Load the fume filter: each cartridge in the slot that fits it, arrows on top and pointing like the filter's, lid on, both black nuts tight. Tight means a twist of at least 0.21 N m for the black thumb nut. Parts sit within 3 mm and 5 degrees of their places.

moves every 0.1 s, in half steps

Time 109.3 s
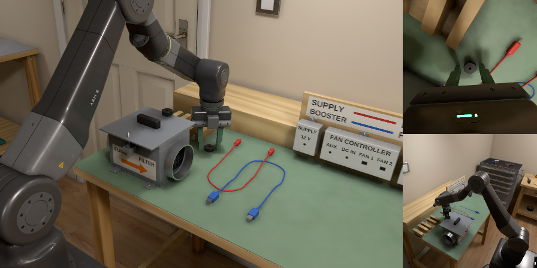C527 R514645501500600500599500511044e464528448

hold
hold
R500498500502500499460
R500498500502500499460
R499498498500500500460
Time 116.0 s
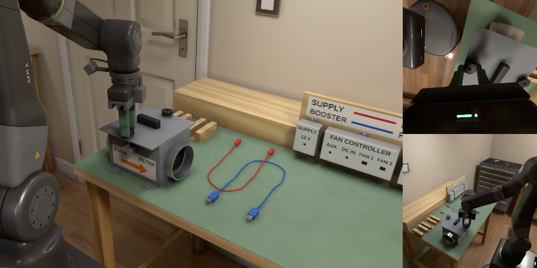C527 R462612461500600500529500596030e429498395

R500504500501608502500
R498504501500608500500
R499504503500610500500
R501504502500610500500
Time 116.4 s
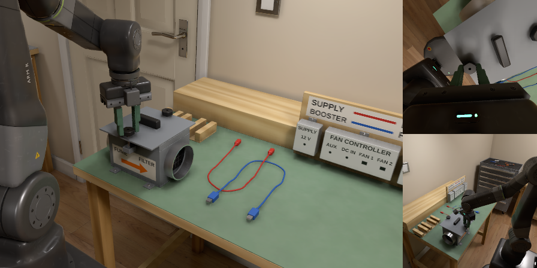C527 R461612461500600500590500544030e429498395

R501504502500608500500
R501504502501608502500
R501504502501610502500
R501504502500610500500
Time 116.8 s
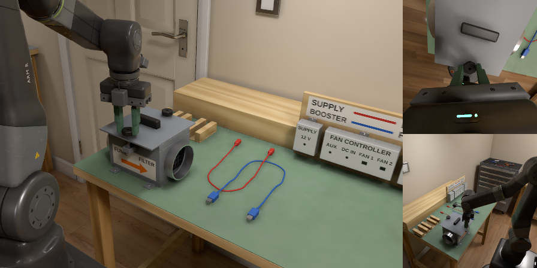C527 R461612461500600500594500465030e429498395

R501504502500608500500
R501504502500608500500
R501504502500610500500
R501504502502610499500
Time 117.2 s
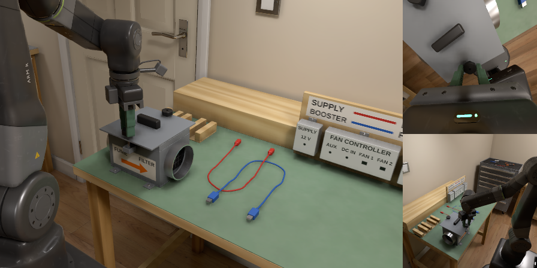C527 R461612461500600500538500408030e429498395

R501504502500608500500
R503504501500608500500
R503504501500610500500
R503504501500610500500
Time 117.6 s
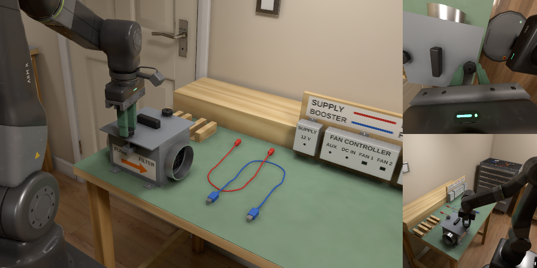C527 R461612461500600500458500409030e429498395

R503504501502608499500
R502504499500608500500
R502504499500606500500
R502504499500592500500
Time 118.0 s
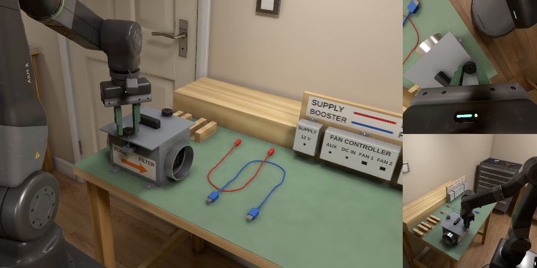C527 R461612461500600500405500467030e429498395

R502504499500570500500
R502504499500540500500
hold
hold
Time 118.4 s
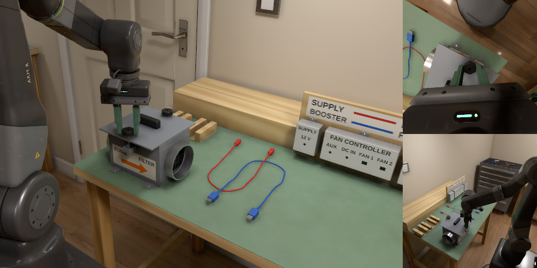C527 R461612461500600500400500500030e429498395

R500504500500502500510
hold
R500504500500500500500
hold
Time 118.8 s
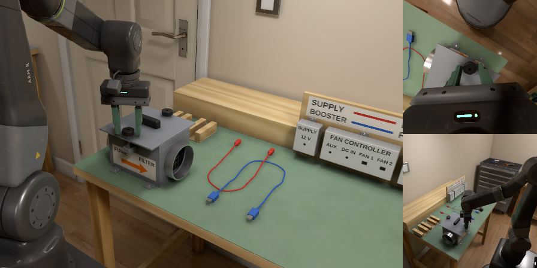C527 R461613462500600500400500501040e429498396

R502500499500496500500
R502504499500472500500
R500510500500444500500
R499508498500418500500
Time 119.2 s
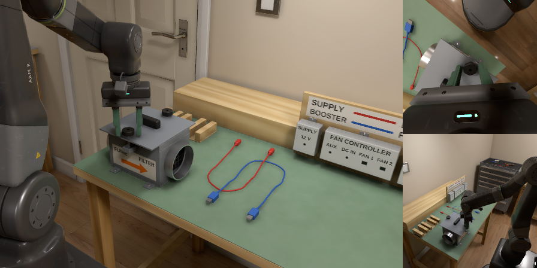C527 R462614462500600500402500479040e429498397

R499502498500400500500
R499498498500394500500
R500500500500392500500
R502500499500390500500
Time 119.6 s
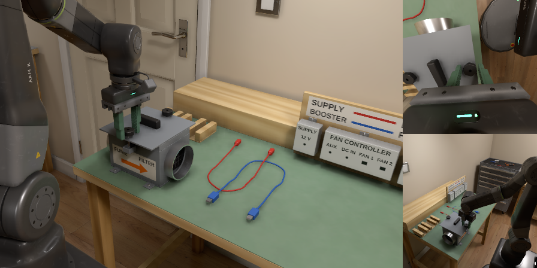C527 R461614462500600500446500416040e429498397

R502500499500390500500
R499500498500392500500
R499500498500392500500
R500498500500390500500
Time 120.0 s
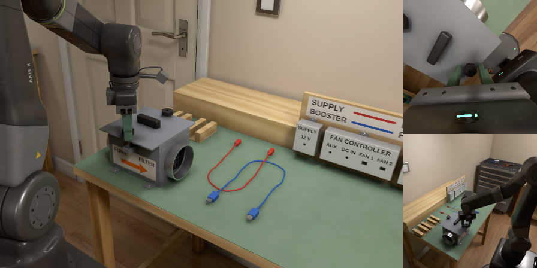C527 R461614462500600500526500404040e429498397

R500498500500390500500
R499500498500392500500
R499500498500392500500
R502500499500392500500
